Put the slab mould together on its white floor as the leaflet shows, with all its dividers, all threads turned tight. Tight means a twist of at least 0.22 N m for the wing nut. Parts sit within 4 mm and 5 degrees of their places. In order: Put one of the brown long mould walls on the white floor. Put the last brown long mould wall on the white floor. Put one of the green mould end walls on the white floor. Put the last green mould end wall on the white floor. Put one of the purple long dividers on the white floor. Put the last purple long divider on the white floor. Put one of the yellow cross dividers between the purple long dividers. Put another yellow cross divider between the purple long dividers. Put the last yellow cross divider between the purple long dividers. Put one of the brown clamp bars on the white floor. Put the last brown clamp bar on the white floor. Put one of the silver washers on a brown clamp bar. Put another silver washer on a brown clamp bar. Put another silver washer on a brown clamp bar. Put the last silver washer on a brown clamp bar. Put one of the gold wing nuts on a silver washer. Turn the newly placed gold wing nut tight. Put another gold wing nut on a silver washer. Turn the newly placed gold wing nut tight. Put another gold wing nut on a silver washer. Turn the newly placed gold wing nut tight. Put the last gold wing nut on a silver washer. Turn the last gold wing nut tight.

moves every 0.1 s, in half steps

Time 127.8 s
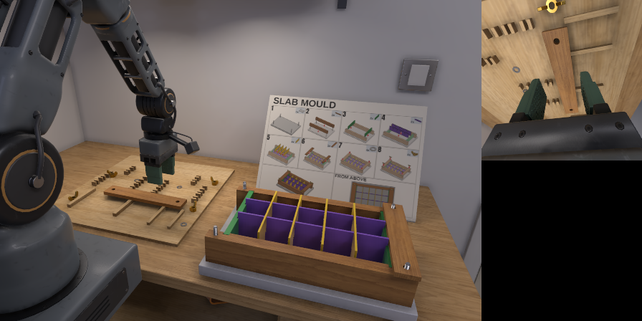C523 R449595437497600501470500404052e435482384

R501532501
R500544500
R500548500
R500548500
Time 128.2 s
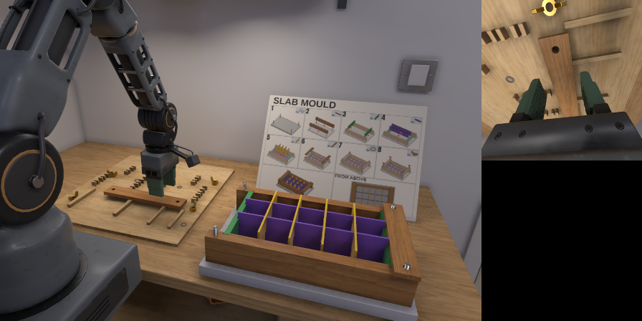C523 R449605437497600500470500404052e437486389

R501542501
R500536500
R501532499
R500520500
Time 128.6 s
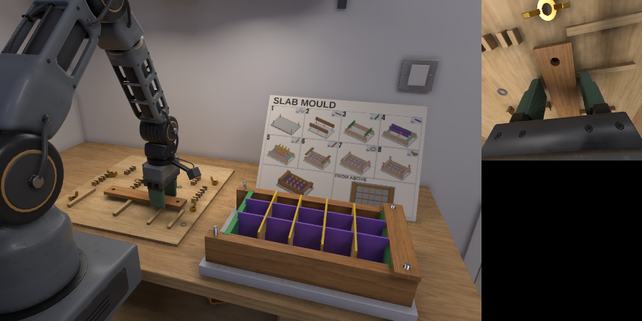C523 R450612437497600500470500404052e438491394

hold
hold
R500500500500500500460
R500500500500500500460
R500500500500500500460
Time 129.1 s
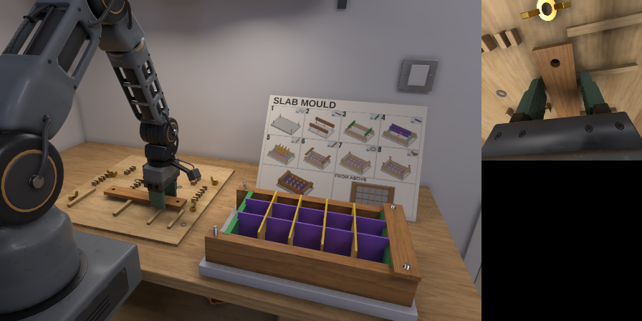C523 R449613437497600501470500404052e438491394

hold
R500500500500500500460
R500500500500500500490
R501496499500500500490
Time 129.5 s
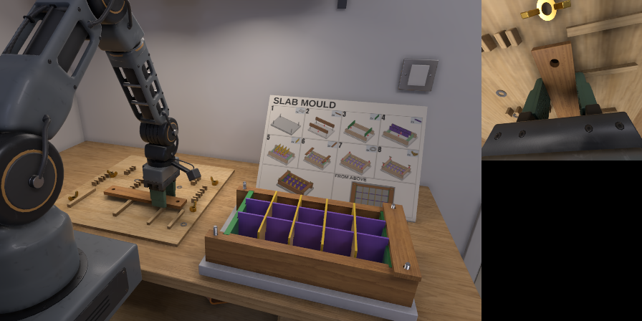C523 R449613437497600501470500404039e438491394

R504478496500496500490
R512462495500492500500
R523460490501480499500
R535470485500470500500
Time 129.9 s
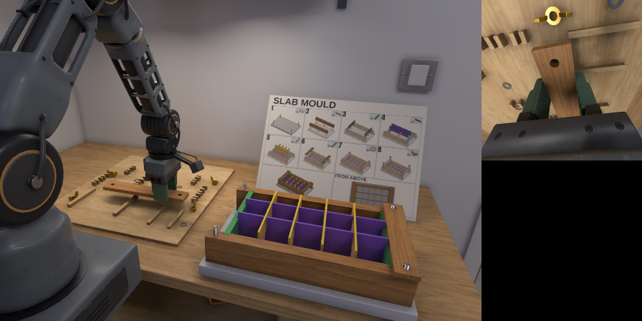C523 R452606436498600501478500403039e439488390

R541478482499464499500
R542480484499462499500
R542478481500462500500
R542478481500464500500
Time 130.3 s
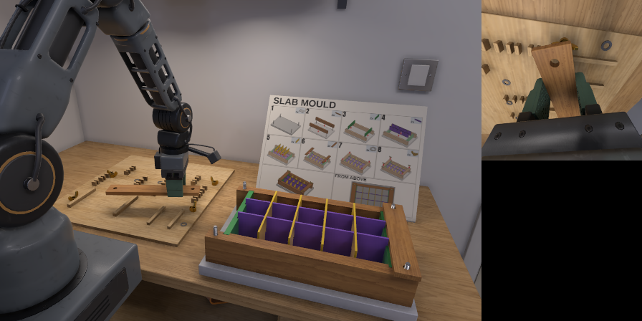C523 R461602432498600500505500400039e442485385

R542478481500464500500
R542478484500462500500
R542478484500462500500
R541480482499464499500
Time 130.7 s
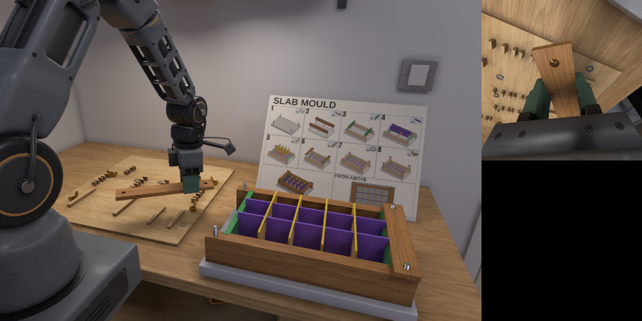C523 R469597429498600500532500405039e445483381

R541480482500464497500
R542478481501462499500
R542478481500462500500
R542478484500464500500
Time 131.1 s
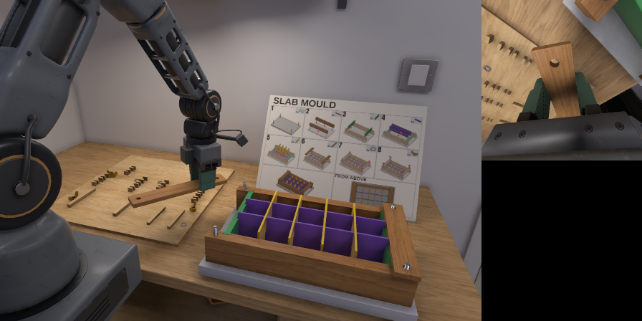C523 R477593425499600500553501415039e447481377

R542478484499464499500
R542478481500462500500
R542480481500462500500
R542480484500464500500
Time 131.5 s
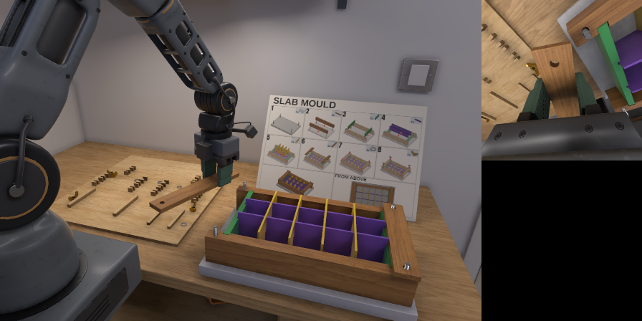C523 R487588421499600500577501436039e449480374

R542478484499464499500
R541478482501462499500
R541480482501462499500
R538488482500466500500
